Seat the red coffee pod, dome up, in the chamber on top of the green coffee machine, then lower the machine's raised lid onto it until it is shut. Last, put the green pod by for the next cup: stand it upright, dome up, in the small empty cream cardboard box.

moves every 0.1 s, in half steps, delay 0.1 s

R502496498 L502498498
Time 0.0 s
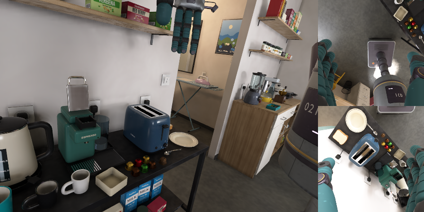C518 R526491452500600500495500400202t500381732i537616735m500616735r463616735e610330454 L497480313499600500506500600202t500620732i537383734m500383734r463383734e586329286

Ri500504499r500504499
Ri500517493r500517493
Ri500527487r500527487
Ri500536478r500536478 L504496498
hold
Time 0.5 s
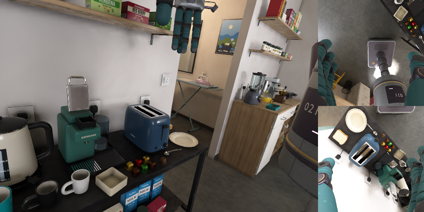C518 R526491452500600499495499400202t500381732i537638725m500616735r463638725e610330454 L497480313500600500506500600202t500620732i537383734m500383734r463383734e586329286

Ri500518487r500518487
Ri500510492r500510492
Ri500506495r500506495
Rt500501500
R501508494500496500500t500506500m500494500
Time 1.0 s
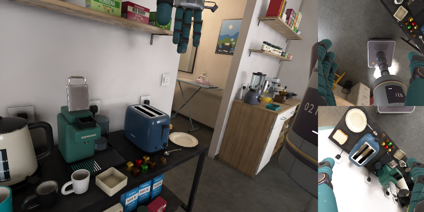C518 R526491452500600500495500400202t500380732i537663707m500616735r463663707e610330454 L497480313499600500505500600202t500620732i537383734m500383734r463383734e586329286

R493526487502490498500t500511500m500489500
R486546478502484496500t500511500m500489500
R479558474502478496500t500510499m500489499
R477564471502476496500t500507500m500489500 L500498498
R477566469502476496500t500506500m500489500
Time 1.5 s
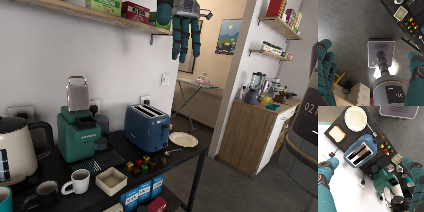C518 R522502448503600501508501400177t500395732i537664707m500600735r463664707e600335454 L497480313499600500506500600202t500620732i537383734m500383734r463383734e586329286

R477566469502476496500t500506500m500488500
R479564470502476496500t500507500m500489500
R479566470502476498500t500508500m500489500
R477566469502474498500t500508500m500488500
R479566470502474498500t500508499m500488500
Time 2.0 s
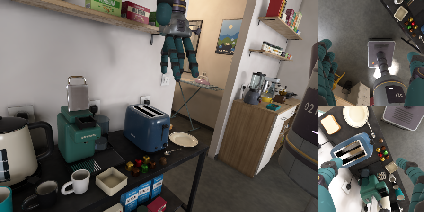C518 R516520441508600504530501405150t500405733i537664707m500583735r463664707e581347453 L497480313499600500505500600202t500620732i537383734m500383734r463383734e587329286

R477564469502476498500t500509499m500488500
R477566469504476498500t500509500m500488500
R477566469504476498500t500509500m500488500
R479566470502476498500t500510500m500488500
R477566469502476498500t500511500m500488500
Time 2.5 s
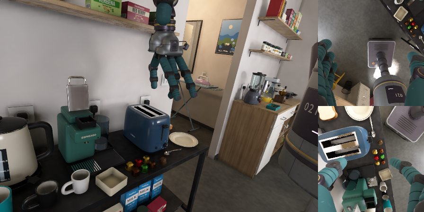C518 R509539433512599509551502414118t500417732i537664707m500564735r463664707e564361448 L497480313499600500505500600202t500620732i537383734m500383734r463383734e587329286

R477566469502474498500t500511500m500488500
R477566469502476498500t500510500m500488495
R479566472502476498500t500510500m500488488
R479566470502476498500t500511500m500489482
R477566469502474498500t500512500m500490482
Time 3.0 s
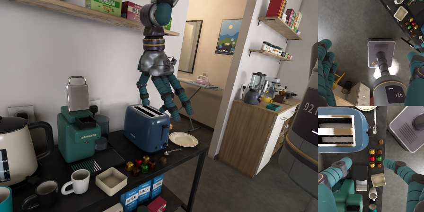C518 R503557426514598513569500427083t500432732i537664707m500543726r463664707e550378441 L497480313499600500505500600202t500620732i537383734m500383734r463383734e587329286

R477566469502476498500t500512500m500496490
R477564471502474498500t500512498m500497494
R479564472502472498500t500512491m500499498
R482560476502470498500t500512485
R488552481502470498500t500511481
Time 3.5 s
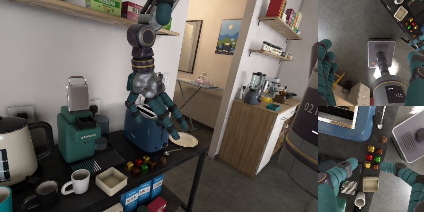C518 R497575418516597519584497446056t500451727i537664707m500535711r463664707e540396433 L497480313499600500505500600202t500620732i537383734m500383734r463383734e587329286

R490548485502472500500t500510490i500500501m500497499r500500501
R489550487502480502500t500508502i500493506m500489495r500493506
R493560487500482502500t500498500i500501500m500501500r500501500
R493568489500480502500t500499494
R495574491500476504500t500500494i500503498m500502501r500503498
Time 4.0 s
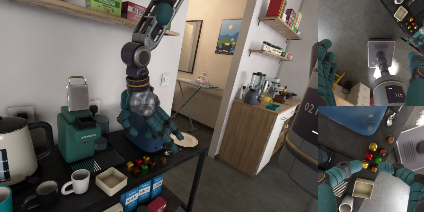C518 R494590414514596523594495465041t500462714i537662709m500531709r463662709e535411426 L497480312499600500505500600202t500620732i537383734m500383734r463383734e587329286

R497572494500474504500t500500496i500501499m500502501r500501499
R500560496500474504500
R502542498500480504500
R504522500500488504500
hold
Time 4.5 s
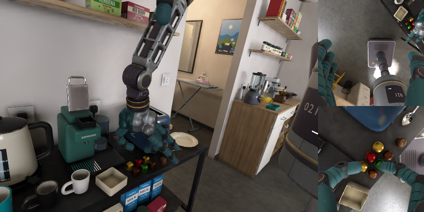C518 R493607413508596526599496485044t500462708i537664707m500535710r463664707e532425420 L497480313499600500506500600202t500620732i537383734m500383734r463383734e587329286

R502498502
hold
hold
hold
hold
R504494500
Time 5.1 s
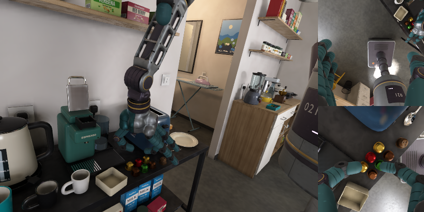C518 R493607413507596525599496486044t500462708i537664707m500535711r463664707e532425420 L497480313500600500505500600202t500620732i537383734m500383734r463383734e587329286

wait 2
R502496500
hold
R502500500t500504500m500497500
R506512505t500506500m500495500
R507526507m500495500
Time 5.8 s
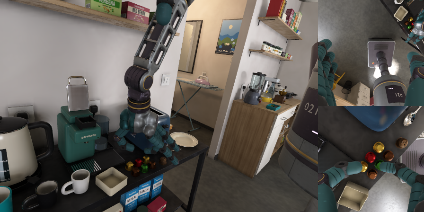C518 R493607413507596525599496486041t500464708i537664707m500534711r463664707e532425420 L497480313499600500505500600202t500620732i537383734m500383734r463383734e587329286

R505534507t500500499m500499499
R506536505t500501499i500495504m500497499r500495504
R504532504t500498500i500501500m500499500r500501500
R504528502t500500499i500498502m500497500r500498502
R502522500t500502500i500503498m500499501r500503498
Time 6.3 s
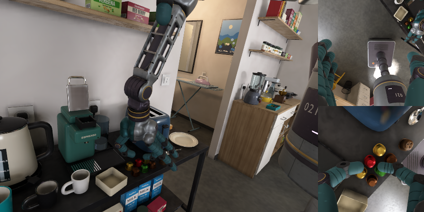C518 R494617415508596525599496486034t500467708i537663708m500529710r463663708e532433419 L497480313499600500505500600202t500620732i537383734m500383734r463383734e587329286

R502518500t500508500m500493500
Rt500512501m500490501
R502500500t500501500m500499500
Rt500501499i500497503m500497498r500497503
Rt500501497i500491508m500494495r500491508
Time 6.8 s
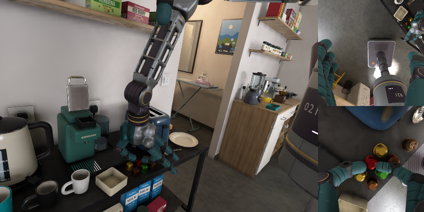C518 R494620415507596525599496486023t500473708i537665706m500524711r463665706e532437419 L497480313499600500505500600202t500620732i537383734m500383734r463383734e587329286

Rt500503498i500488510m500494497r500488510
Rt500504498i500487510m500494498r500487510
Ri500489508m500494498r500489508
R502494500i500489507r500489507
R502492500t500505498i500489507m500493497r500489507
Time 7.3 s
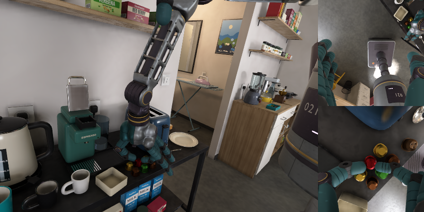C518 R493620415507596525599497486022t500472708i537648720m500523710r463648720e532437419 L497480313500600500505500600202t500620732i537383734m500383734r463383734e587329286

R502488500i500489507r500489507
R502484500i500490506r500490506
R502472500
R504458500
R500436498i500497501r500497501
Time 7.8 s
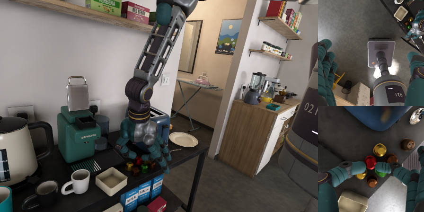C518 R494616415507597525599497486022t500473708i537633729m500523710r463633729e532434419 L497480313500600500506500600202t500620732i537383734m500383734r463383734e587329286

R496416496
R487402491i500497501r500497501
R479396488i500496502r500496502
R466398480
R457404473500500496500i500496501r500496501
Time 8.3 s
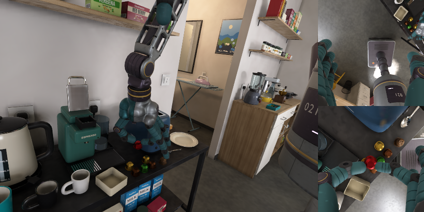C518 R490594413506597525599498486022t500473708i537628731m500523710r463628731e533415420 L497480313500600500506500600202t500620732i537383734m500383734r463383734e586329286

R445412466500498496500
R436420461500496498500
R430430454500496498500
R425438452500496500500
R421444447500496500500
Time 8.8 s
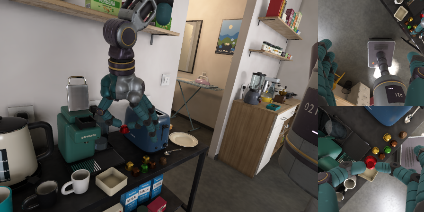C518 R474573402507597525599496489022t500473708i537625732m500523710r463625732e535406419 L497480313499600500505500600202t500620732i537383734m500383734r463383734e587329286

R421446447
R421448449502496502500
R421448449
R428452454500496502500
R438458459500496504500
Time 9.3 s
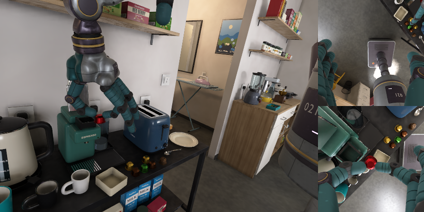C518 R453560389507596525600495492022t500473708i537625732m500523710r463625732e533413409 L497480312499600500505500600202t500620732i537383734m500383734r463383734e587329286

R455468471502496504500
R470478481
R487488491
R496494498
hold
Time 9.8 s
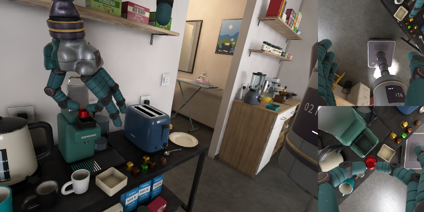C518 R444554383506596526600495494022t500473708i537625732m500523710r463625732e532420400 L497480312499600500506500600202t500620732i537383734m500383734r463383734e587329286

hold
hold
hold
hold
R504496504
hold
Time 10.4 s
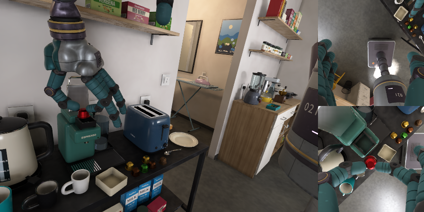C518 R444554383505596526600496494022t500473708i537625732m500523710r463625732e532419400 L497480312500600500505500600202t500620732i537383734m500383734r463383734e587329286

hold
hold
R498502520
R494508542
R489514561
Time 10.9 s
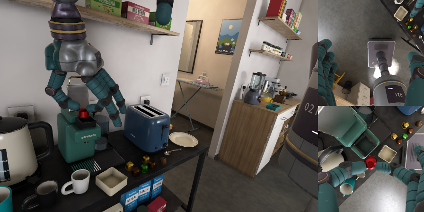C518 R443555386505596526600496494022t500473708i537625732m500523710r463625732e532419401 L497480312499600500506500600202t500620732i537383734m500383734r463383734e587329286

R487516563498498502500
R490518551
R497520532
R501522512
R502524504
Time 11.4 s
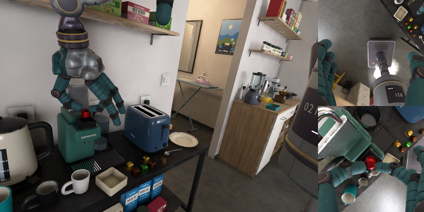C518 R440561397505597525600496495022t500473708i537625732m500523710r463625732e531424407 L497480313499600500505500600202t500620732i537383734m500383734r463383734e587329286

R502520500
R504518500t500503498m500495498
R502510500t500501499m500498499
Rt500499500m500501500
R504498500t500498500
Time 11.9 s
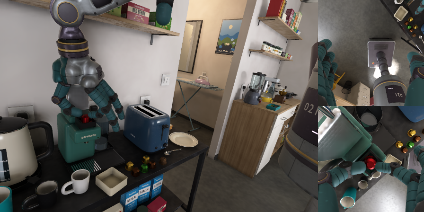C518 R440566397505597525600496495022t500472708i537625732m500523710r463625732e531429406 L497480312499600500506500600202t500620732i537383734m500383734r463383734e587329286

Rm500502500
R504496502t500499500i500516492m500502500r500516492
Ri500522488r500522488
Ri500522487m500501500r500522487
Ri500520486r500520486
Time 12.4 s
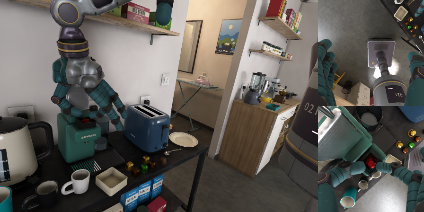C518 R440566397504597525600497495026t500471708i537642723m500525710r463642723e531429406 L497480312499600500505500600202t500620732i537383734m500383734r463383734e587329286

Rt500498500i500516489m500503500r500516489
Ri500512491r500512491
R504496500t500499500i500507494r500507494
hold
R504486500i500506494r500506494
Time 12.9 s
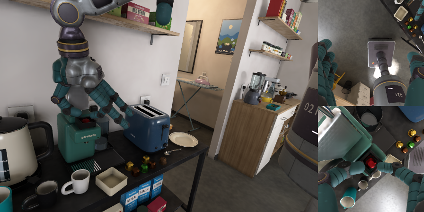C518 R440566397504597525600497495030t500470708i537659711m500528710r463659711e531429406 L497480312499600500505500600202t500620732i537383734m500383734r463383734e587329286

R502466502i500506494r500506494
R498450500t500494500i500504496m500505500r500504496
R496446500500502502500t500490503m500511504
R492452497497506506500t500487511i500504496m500512512r500504496
R484454496495508513500t500486521i500504496m500515521r500504496
